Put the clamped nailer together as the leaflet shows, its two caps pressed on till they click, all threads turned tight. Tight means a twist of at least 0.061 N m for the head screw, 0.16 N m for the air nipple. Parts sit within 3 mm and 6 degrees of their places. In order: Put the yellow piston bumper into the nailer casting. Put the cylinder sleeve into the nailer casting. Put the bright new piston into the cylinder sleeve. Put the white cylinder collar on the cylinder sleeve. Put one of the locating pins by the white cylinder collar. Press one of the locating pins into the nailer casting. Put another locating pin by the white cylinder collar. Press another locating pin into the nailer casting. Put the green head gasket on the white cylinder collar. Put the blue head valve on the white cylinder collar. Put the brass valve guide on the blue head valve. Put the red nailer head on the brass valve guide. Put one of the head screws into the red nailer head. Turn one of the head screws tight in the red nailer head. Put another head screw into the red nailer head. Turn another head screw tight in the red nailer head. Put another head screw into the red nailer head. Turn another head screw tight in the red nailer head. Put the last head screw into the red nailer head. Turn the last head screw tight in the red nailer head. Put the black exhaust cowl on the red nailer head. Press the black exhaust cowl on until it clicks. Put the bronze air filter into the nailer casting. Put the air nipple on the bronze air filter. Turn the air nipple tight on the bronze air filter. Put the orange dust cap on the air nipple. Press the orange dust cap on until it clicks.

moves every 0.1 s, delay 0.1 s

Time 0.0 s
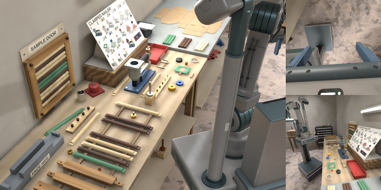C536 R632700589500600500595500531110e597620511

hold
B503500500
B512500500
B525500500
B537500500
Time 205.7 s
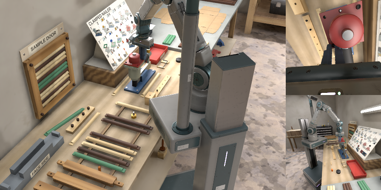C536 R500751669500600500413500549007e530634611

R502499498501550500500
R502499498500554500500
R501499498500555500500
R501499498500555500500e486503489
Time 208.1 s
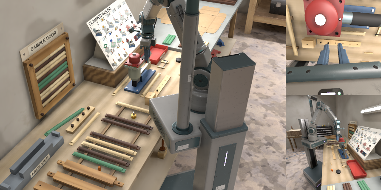C536 R507750662500600500527500596020e527632600

R521550482500510500500
R520551483500509500500
R517550485500508500500
R512544490500506500500
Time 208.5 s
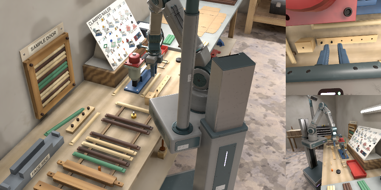C536 R515771655500600500540500592020e522638609

R506534494e495519527
R502519498500501500500e496512515
hold
R500500500
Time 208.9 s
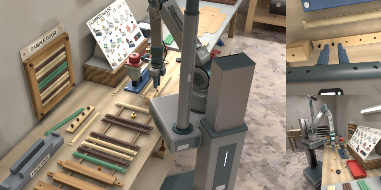C536 R519786652500600500545500589020e520645620

hold
R500501500
R500506500
R499511499
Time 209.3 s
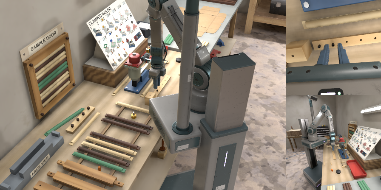C536 R519786652500600500545500589020e520645621

R499513499
R500511500
R501506500
R500502500
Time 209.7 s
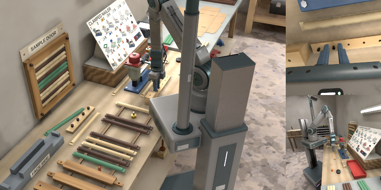C536 R518791652500600500545500589020e520648625

hold
hold
R500500500500500500480
hold
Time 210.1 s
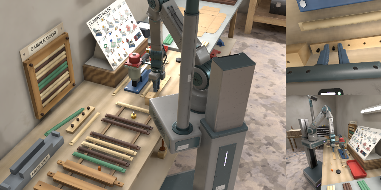C536 R518791652500600500545500589020e520649626

hold
hold
hold
hold
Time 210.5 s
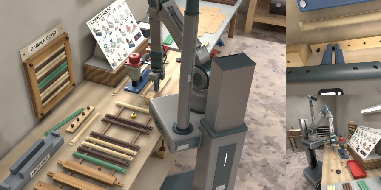C536 R518791652500600500545500589007e520648625

R501492500
R501482500
R500472500
R499466501
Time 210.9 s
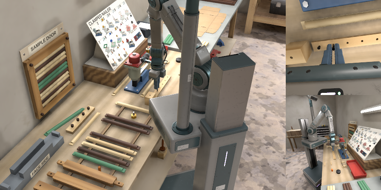C536 R519786652500600500545500589006e520646622

R494458507500501500500
R490451514
R486448519500502500500e504484467
R484449522
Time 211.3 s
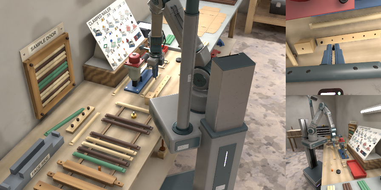C536 R516768656500600500546500589006e522637608

R482451523500502499500
R482452525500502499500
R478455528500502500500
R473461529500503500500
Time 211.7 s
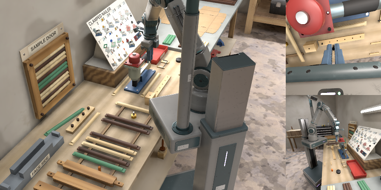C536 R508747665500600500549500587006e525633600

R464474527500503500500
R455488522500503500500e474518508
R453505513500503500500e470522508
R458518505500503501500e472522507
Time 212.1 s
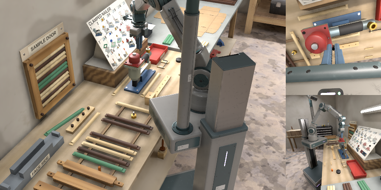C536 R492738675501600500553500585006e519637602

R475521501500502501500e482515506
R491517500
R499509500
hold
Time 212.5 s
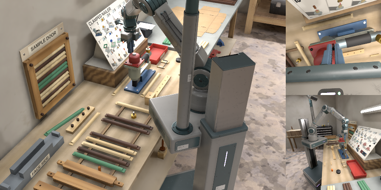C536 R483745676500600500555500584006e511643604

hold
hold
R500501499
R500502499
R500503499
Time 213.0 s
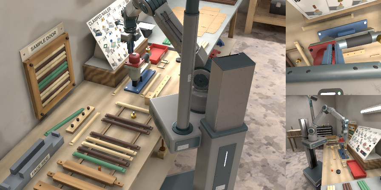C536 R483746675500600500555500584006e511644604

R500503500
R500502500
R500502500
R500502500
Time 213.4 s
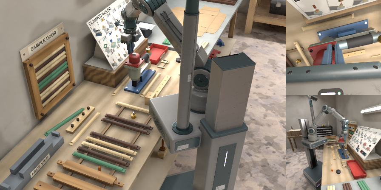C536 R483747675500600500555500584006e510644605

R500502500
hold
hold
hold
R501505500
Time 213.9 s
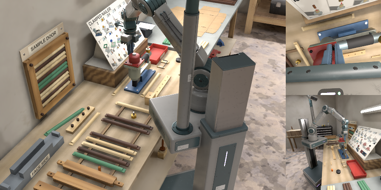C536 R483747675500600500555500584006e510644605

R501509500
R501508500
hold
hold
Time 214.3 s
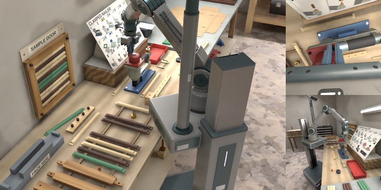C536 R483750675500600500555500584006e509645606

R501501500500520500500
R502501501500540500500e488508492
R502501501500550500500
R503501501500551500500
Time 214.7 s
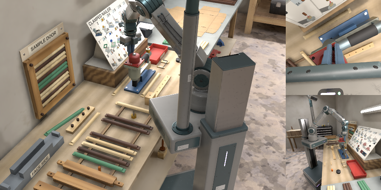C536 R483750676500600500581500559006e507646604

R503501500500551500500
R503501500500551499500e483512490
R503501500500551499500
R503501499500544500510
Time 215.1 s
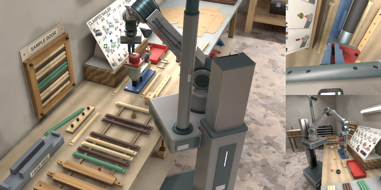C536 R484750676500600500598500481006e500651599

R501501500500508500506e497503498
R499501500500468500500
R498500500500447500500
R498499500500443500500e514489510
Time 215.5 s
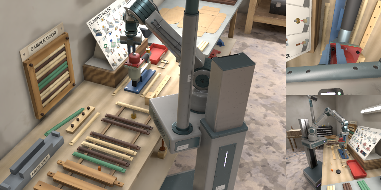C536 R484750676500600500600500495012e500651600

R498500500500442500500
R497501499500442500500
R499500499500443500500e515491509
R499499498500451500488
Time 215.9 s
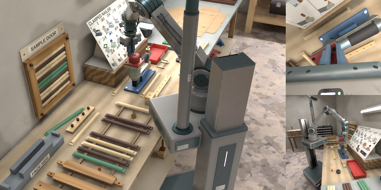C536 R483750675500600500571500571012e507646604

R499500499500489500500
R501500501500530500500
R502500502500553500500e484509489
R502500502500558500500
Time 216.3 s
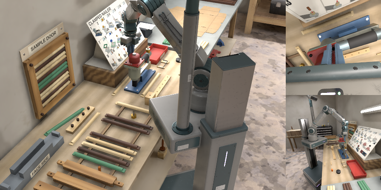C536 R483750675500600500571500570007e509646605

R503500501500558500500
R503500501500557500500
R503500500500557499500e482514488
R503500500500550499510
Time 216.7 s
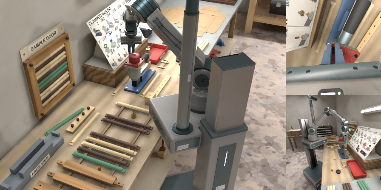C536 R484750676499600500600501494007e502650601

R502500500500511499506
R500501500500469500500
R498500500500447500500e513489508
R498500500500443500500
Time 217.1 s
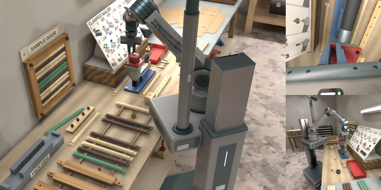C536 R484751676500600500600500495013e501651600

R498500499500442500500
R498500499500442500500e516490509
R498500499500443500500
R498500498500451500487
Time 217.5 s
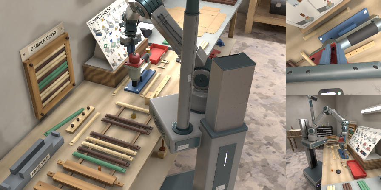C536 R483751675500600500571500571013e507647604

R500499500500489500500
R502500500500530500500e490505493
R502500501500553500500
R503500501500559500500
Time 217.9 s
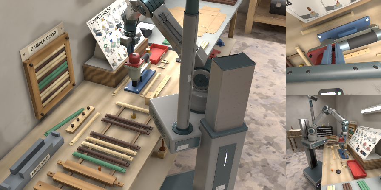C536 R483751675500600500570500571007e508646605

R503500500500559500500e483512488
R503500500500558500500
R503500500500558500500
R503500499500551500510e485512490
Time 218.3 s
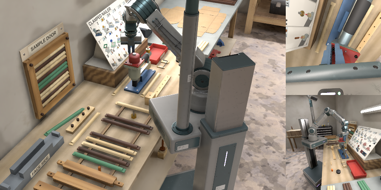C536 R484751676500600500600500495007e502650601

R502500499500512500505
R500500500500469500500
R498500500500447500500e513489510
R498500501500442500500
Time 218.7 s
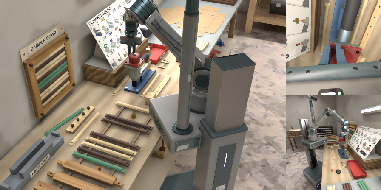C536 R484751676500600500600500495012e500651600

R497500499500442500500
R498499499500443500500e515490509
R499500499500443500500
R498501498500450500488
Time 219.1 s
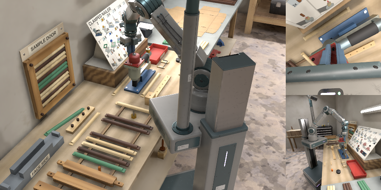C536 R483751675500600500571500570012e507647604

R500500500500489500500
R502499501500531500500e490506493
R502499501500553500500
R503499501500558500500
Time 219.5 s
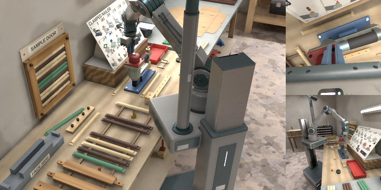C536 R483751675500600500571500570007e508646605

R503499501500558500500
R503499500500558499500e482513488
R503499500500558499500
R503499500500550500510
